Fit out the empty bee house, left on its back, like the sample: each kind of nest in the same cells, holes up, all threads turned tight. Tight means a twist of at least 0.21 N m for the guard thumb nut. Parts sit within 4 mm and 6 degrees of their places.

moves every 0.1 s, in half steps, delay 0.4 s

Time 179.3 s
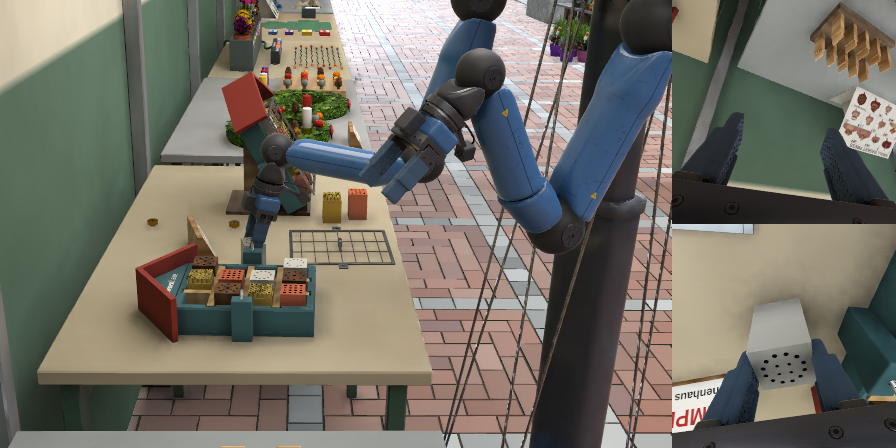C521 R457682681476597492531500405048e551629680 L518599541435571473539500408072e597624573

R488414464500504500500
R479438440500506500500
R472464417500510500500
R468484402500514500500
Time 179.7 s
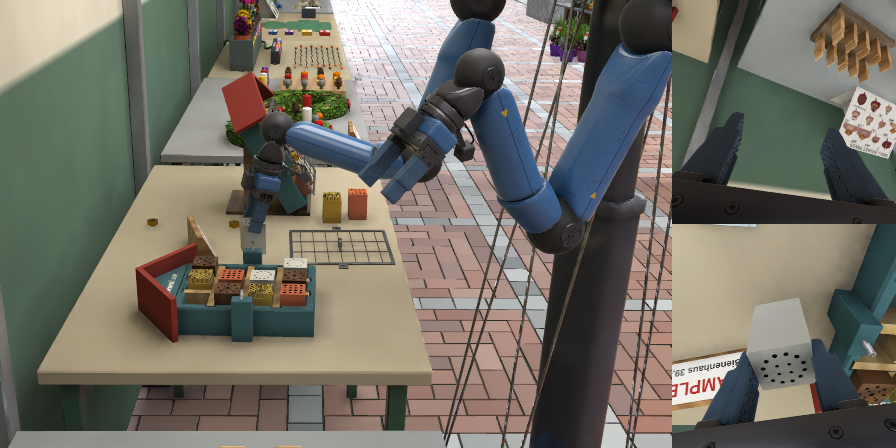C521 R457666680475597492531500405048e548628680 L518599541435571473539500408072e597624573

R465494394500514500500
R466496392499514502500
R466496392499514502500
R466496392497514501500
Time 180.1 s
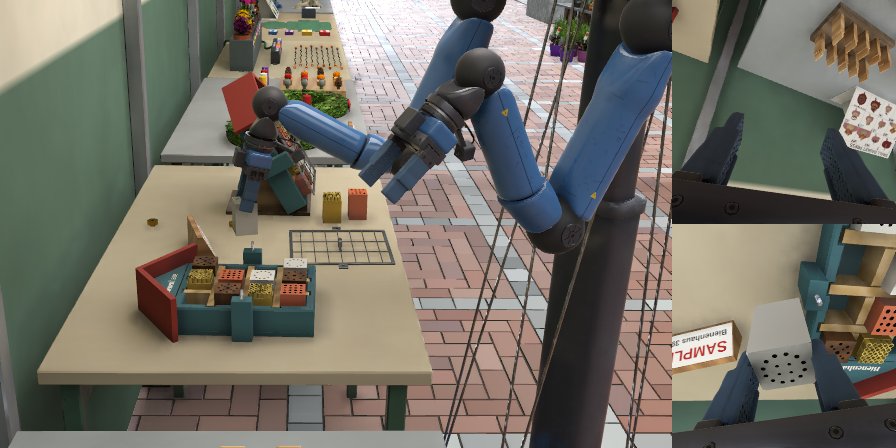C521 R453655668475597494526500403048e542626677 L518599541435571473539500408072e597624573

R466496392498514499500
R468500397500512500500
R471514410499510502500
R478530428499510502500
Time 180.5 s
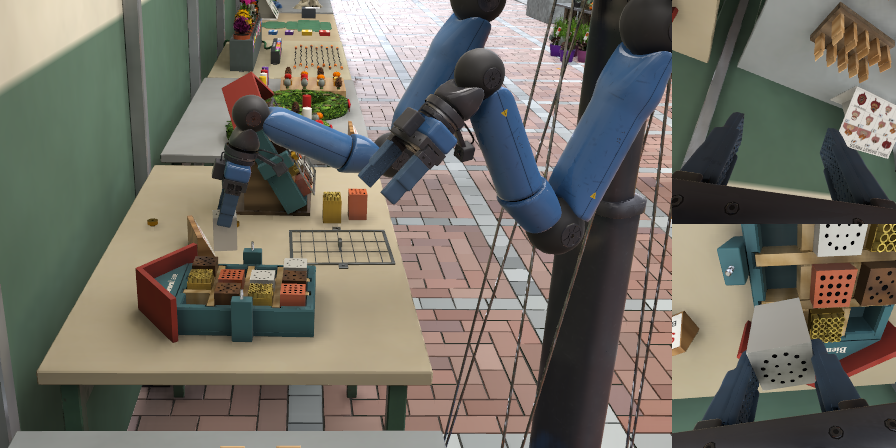C521 R444654641474597497513501401048e531620664 L518599541435571473539500408072e597624573

R486542454
R493546477500502500500
R497538492498502499500
R500526500
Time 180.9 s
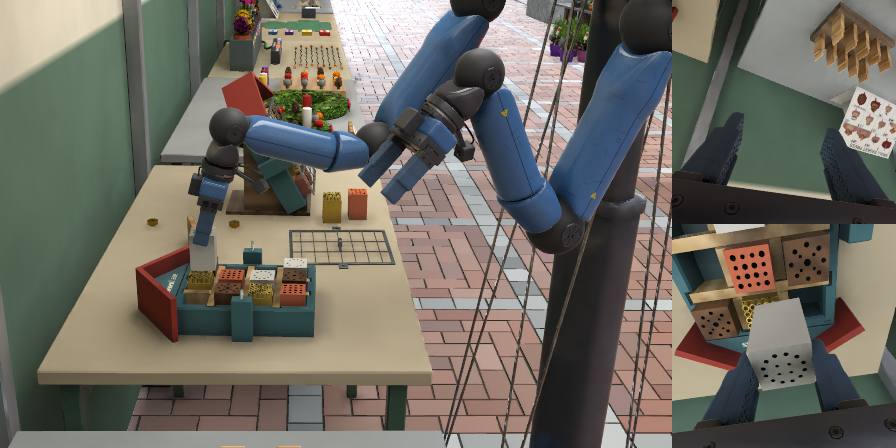C521 R437657619474597500504500400048e523612653 L518599541435571473539500408072e597624573

R499510502499500502500
R502502501
hold
hold
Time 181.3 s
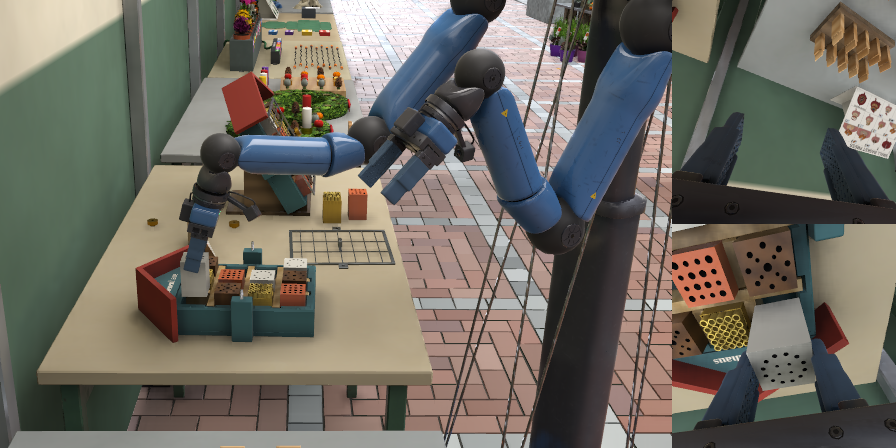C521 R435666614475597500501500400048e521610651 L518599541435571473539500408072e597624573

R499502502
R499510502
R499522502
R502534501
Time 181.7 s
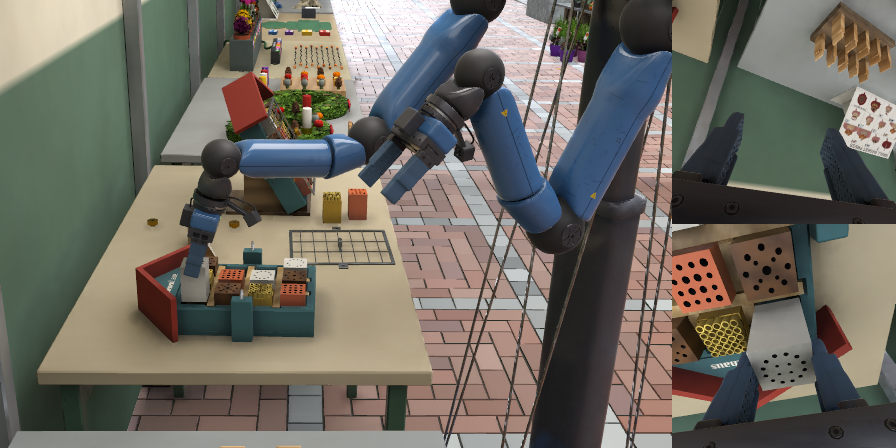C521 R435667614474597500501500400048e521610651 L518599541435571473539500408072e597624573

R502542501
R502544501
R502534501
R502520501
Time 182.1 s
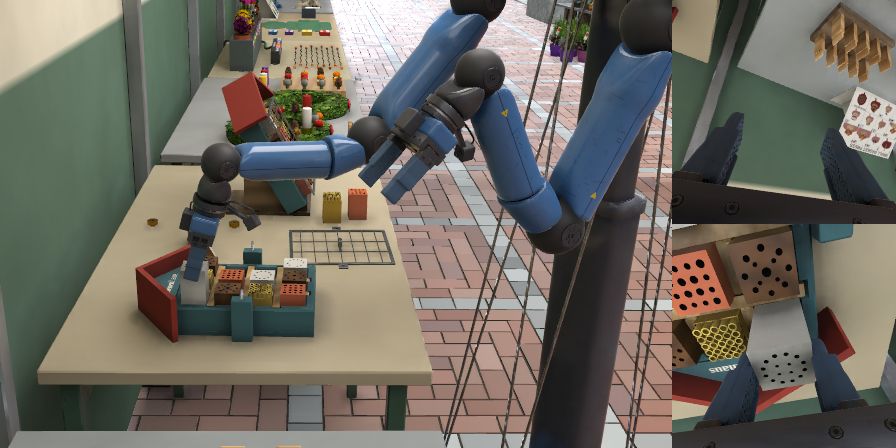C521 R435671614474597500501500400048e521610651 L518599541435571473539500408072e597624573

R502508501
hold
hold
R500498500
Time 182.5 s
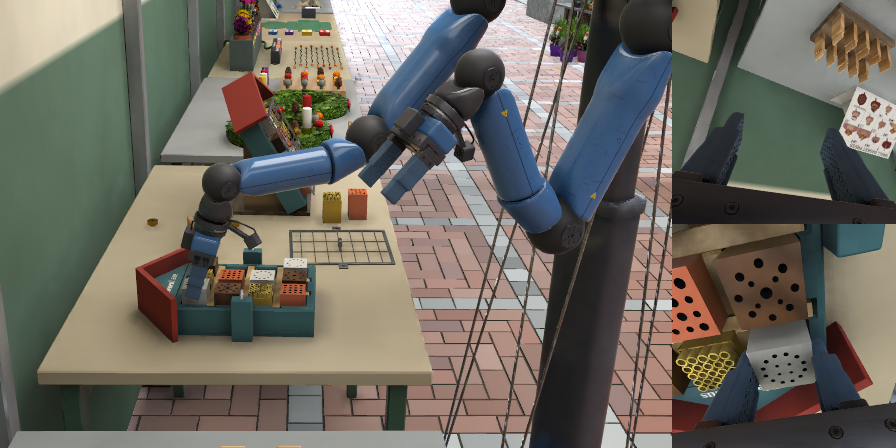C521 R435680614474597500501500400048e520609651 L518599541435571473539500408072e597624573

hold
R500500500500502500510
R500500500500502500506
R500500500500500500500
